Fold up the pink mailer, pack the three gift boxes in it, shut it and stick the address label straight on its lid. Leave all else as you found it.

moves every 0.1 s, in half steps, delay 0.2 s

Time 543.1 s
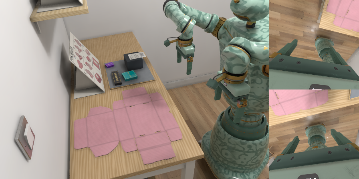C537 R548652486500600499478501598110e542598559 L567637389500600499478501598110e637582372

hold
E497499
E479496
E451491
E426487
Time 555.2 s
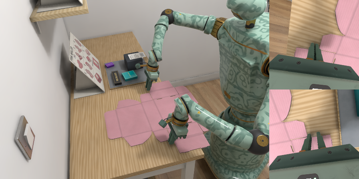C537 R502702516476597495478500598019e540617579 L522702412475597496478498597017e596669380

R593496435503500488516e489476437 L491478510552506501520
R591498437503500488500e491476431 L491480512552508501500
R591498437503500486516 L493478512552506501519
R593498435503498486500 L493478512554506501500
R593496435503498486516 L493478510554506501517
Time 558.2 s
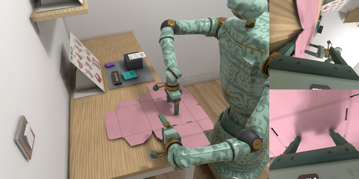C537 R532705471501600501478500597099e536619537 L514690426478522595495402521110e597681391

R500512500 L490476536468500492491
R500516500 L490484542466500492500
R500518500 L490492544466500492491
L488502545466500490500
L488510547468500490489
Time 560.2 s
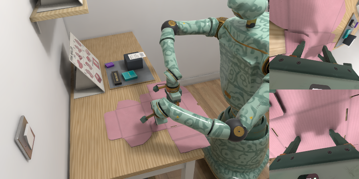C537 R532706471500600502478499598100e536619536 L508697452485577562483436575058e584673398

L540474418514494495492
R500522500 L551482437519486487500
L560490453523478477495e569512451
L572498468528470469500e582518456
L579502480532464464495
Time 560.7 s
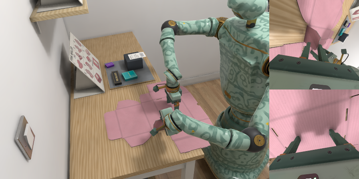C537 R532706471500600502478499598100e536619536 L518691432484569570476428565026e596672383

L583504486534462460500
L583506488534460458495
L583506488534460458500
L583506486534460460497
L581506486534460460500e617470478
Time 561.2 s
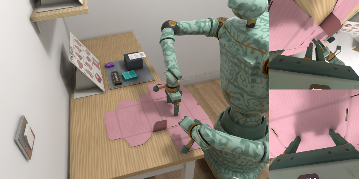C537 R532706471500600502478499598100e536619536 L540691426477554581435430529011e623675371

L581508486534462458500e615460484
L579514488536462460500e612462496
L577520492538464466493e611490522
L570532494539468472500e608522548
L564546497543470478500
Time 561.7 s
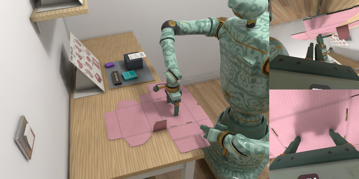C537 R532706471500600501478499598100e536619536 L563693422463538584411458480007e654666365

L558560505547472484500
L552568511546476492500
L537564524540480496500e545566600
L516550541530484498500e525562593
L489528564518492497500e503546564
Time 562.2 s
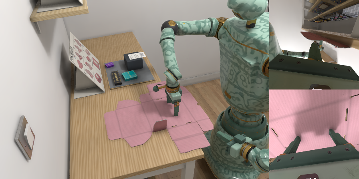C537 R532706471500600502478499598100e536619536 L580706423444512582417490445000e679676384

L468510582508498498500
L457500588
L458494586496500498500
L467484566488504491500
L478470541481508485500e477486449
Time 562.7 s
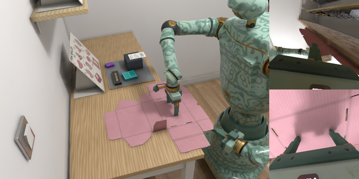C537 R532706471500600502478498598100e536619536 L577712441439499579421500439000e679690401

L489460517471512478500
L492454506465516476500
L488450503461520476500
L482448501461524476500
L476454497463528480500
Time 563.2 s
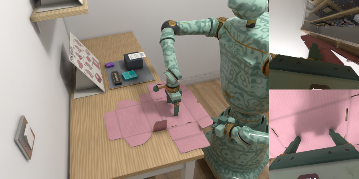C537 R532706471500600502478498597100e536619536 L572705451447525581416500446000e669683383

L468460492467530484500
L458466490474530491500
L450472489482526495500
L444482489492520498500
L441494487498512500500
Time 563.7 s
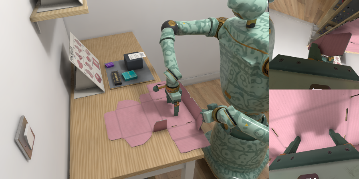C537 R532706471500600502478499597100e536619536 L565694450474558577405500468000e638671366

L439508487
L441518487e465522522
L458520490
R506524500 L486508497
L522492501
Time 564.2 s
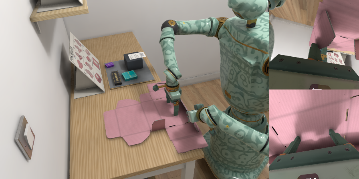C537 R531706471500600500478500598100e536620536 L551693446483562576403500478000e623674370

L550486501502500504500
L556496495501500514500
L551506489501502528500
L545516486502504540500e596494495
L539522484502504546500e604498503
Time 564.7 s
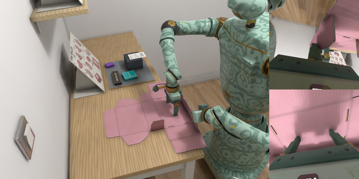C537 R531706471499600501478499598100e536619536 L558693446479561577403495477000e631672367

L537524482502502548500e603498513
L535522482502502544500
L521514489501502528500
L506506496
hold
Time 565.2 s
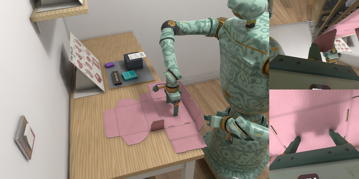C537 R531706471499600501478499598100e536619536 L569697441459546579412457480000e658670369

L498502500
L496502496500500498500
L483502477503502490500
L470502456505506484500
L458496458503506488500
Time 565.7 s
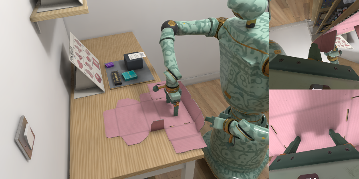C537 R531706471499600501478498598100e536619536 L570698441458544579414453480000e660671370

L449488473502504492530
L450484501
L457486528500500498540
L473494549500498500529e465532516
L491502562e477534521
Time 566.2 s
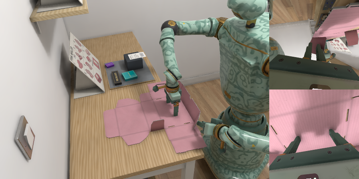C537 R531706471499600501478498598100e536619536 L559696434465546582409462483029e647671367

L501506566500500498500e481530521
L503508564500500494466e477528521
L497504556503500484500e463522518
L490502544505500476500
L491500526503500482500
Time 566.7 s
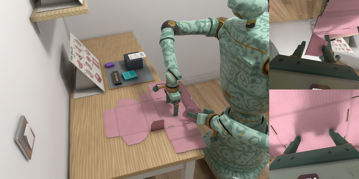C537 R531706471499600501478498598100e536619536 L556697450466547581408464482044e639679372

hold
hold
L498500500500500500490
L498500500500500500490
L498500500500500500490
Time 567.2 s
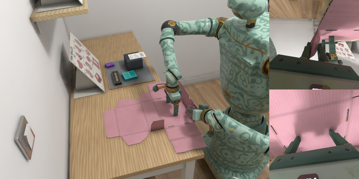C537 R531706471499600501478498598099e536619536 L555697456471549582405475481025e633681374

L498500500500500500493
L498500500500500500493
L498500500500500500493
L498500500500500500495
L498500498500500500495
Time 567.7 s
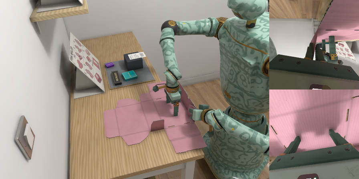C537 R531706471499600501478498598099e536619536 L555697456471549582405475482009e633681374

hold
hold
L496500500500502502531
hold
hold
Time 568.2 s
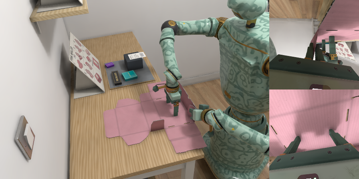C537 R531706471499600501478498598099e536619536 L555697456471549582405476481009e633681374

L500502500500500500500
L502498494
L510482466
L517468439500500502506
L516464429
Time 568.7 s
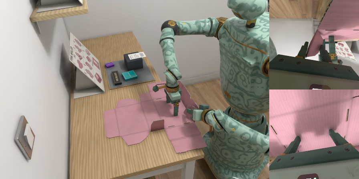C537 R531706471499600501478499598099e536619536 L556696454471549582405475481040e633681374

L503468432504502500510
L479478441508502498500
L455490450512502495515e474510507
L430502458514502491500e443530521
L412512463519502487516e420534530
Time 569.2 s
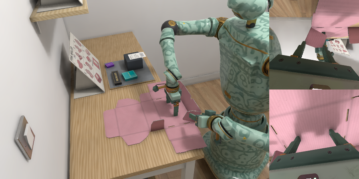C537 R531706471499600501478498598099e536619536 L555688437471546584405476481070e639669365

L402516467521502487500e406530535
L399516471521502487514e400520539
L401516473519502487500e398508543
L405518477517500489508
L418518498514500491500
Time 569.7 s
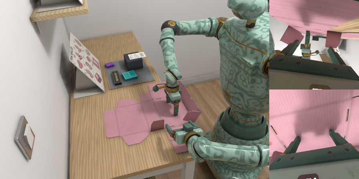C537 R531706471499600501478498598099e536619536 L531691427479532592402491481101e618677374

L435520519512500493500
L454520544508500494500e451510552
L473522561504498498500
L491520560502498500500
L506514546502498500500
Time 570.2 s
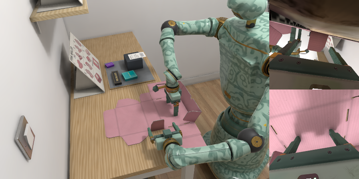C537 R531706471499600501478498598099e536619536 L513696432482522596402500482109e595676387

L519490527504498498500
L527464511506500498500
L534454506508500494500
L540456508511500489500
L546460510515502483500
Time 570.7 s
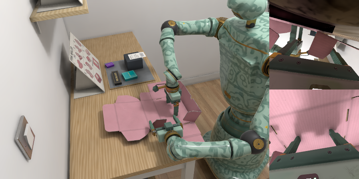C537 R531706471500600501478499597099e536619536 L517693441481518596402502480110e599681389

L550464511517502479500
L556478511515500481500
L558490511513500487500
L558506511508500492500
L554516511506502496500
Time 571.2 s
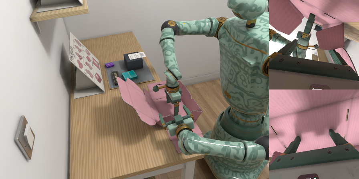C537 R532706471500600501477499597099e536619536 L530683443481509598404518480110e610682382

L534516506
hold
hold
L500508500500500494500
hold
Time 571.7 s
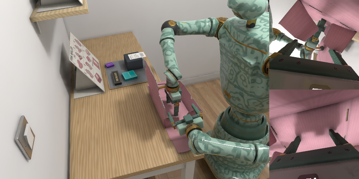C537 R532706471500600501477498597099e536619536 L539684445482505598404518481109e620685380

L498508500
L498510500
L500512500498500502500
L502514500496500508500
L502516500495502512500
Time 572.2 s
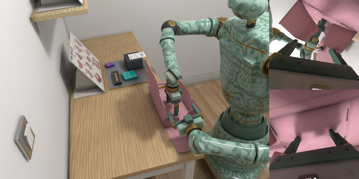C537 R532706471500600501477498597099e536619536 L539684445481505598404518481109e621685380

L502514502497502512494
L498512504
L492510508498500500491
L488512509
L488512507498500500488
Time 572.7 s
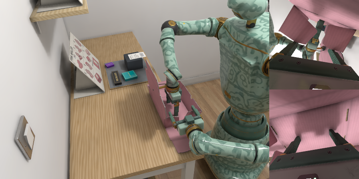C537 R532706471500600501477498597099e536619536 L539685445481504598402508481094e621686381

L488514505
L488512507498500500488
L488514507498500502500
L490514507498500504489
L492516506498500506500
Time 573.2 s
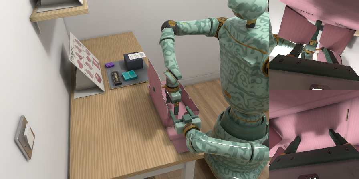C537 R532706471500600501477498597099e536619536 L537686448481505598402505481069e619687383

L494512506498500506500
L496512504
L496512500498500500500
L498512500
hold
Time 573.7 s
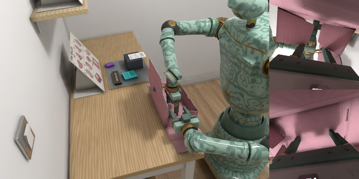C537 R532706471500600501477498597099e536619536 L535687449481504598402500481058e617688385

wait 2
L498514498498500498495
L496518498
L494518498498500498492
L494518498
L494518498
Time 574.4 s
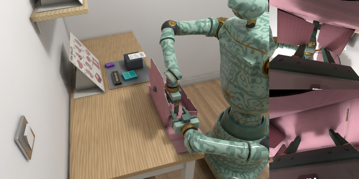C537 R532706471499600501477498597099e536619536 L535687449481504598402499481052e617689385

L494520496
hold
hold
L494520496496498498500
L492522496496498500500
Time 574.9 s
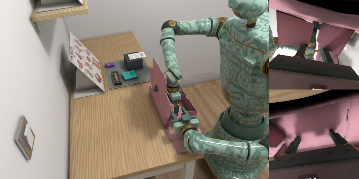C537 R532706471499600501477499597099e536619535 L535688450481504598402498481047e617689386

L492522494496500502500
L492522494496500504500
L492522494496498502500
L492522494
hold
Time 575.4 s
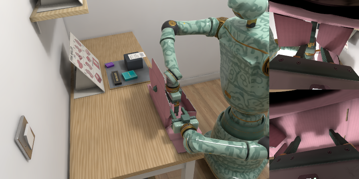C537 R532706471499600501477499597099e536620535 L535688450481503598402493482047e616689387

hold
R501478510498502498471 L494524494
R499434522496502498460
R493406528494502498460
R492410534492502498460
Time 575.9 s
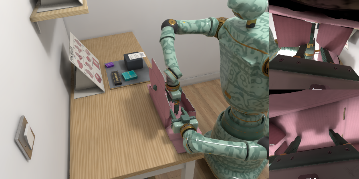C537 R532702473500600501478499597082e536618537 L534688450481503598402492481047e616690387

R486430543486502495468
R479450557478502493488
R472474571468502492500 L496524494
R466488580462500492493
R464498586458500490500
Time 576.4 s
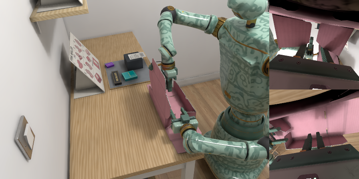C537 R528682485503599486480514597016e538608558 L534688450481503598402492481047e616690387

R459502588458500490492
R454508582460502492500
R446516573462504492500
R437530557466506492500
R426544540470510494500
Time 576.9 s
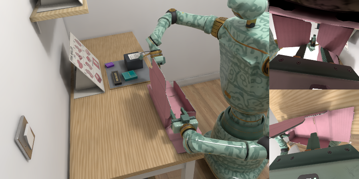C537 R518682509510586449483552584000e548624596 L534688450481503598402492481047e616690387

R421554520478510497500
R424558500484510497500
R450548469490506497500e474528461
R481534447
R511518446
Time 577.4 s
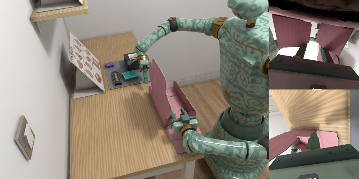C537 R500695516509571430492570571000e550638599 L534688450481503598402492481047e616690387

R530508461502504502500
R543502482502506502500
R550500495500508500500
R552500493498510498500
R553500483500512498500
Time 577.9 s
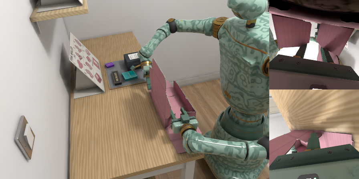C537 R506698507506571430494570571000e548639596 L534688450481503598402492481047e616690387

R548500470500516500500
R538500462500520500500e496474498
R528500453500524498500e483466481
R523502443498526498500
R513504439498526498500
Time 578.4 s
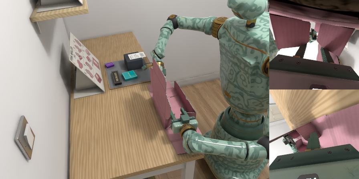C537 R518698501494571430506570571000e551635601 L534688449481503598402492481048e616690387

R499506436500526496500
R481508437500528498500
R471508442500528498500
R476508461500518498500
R491508486502502500500
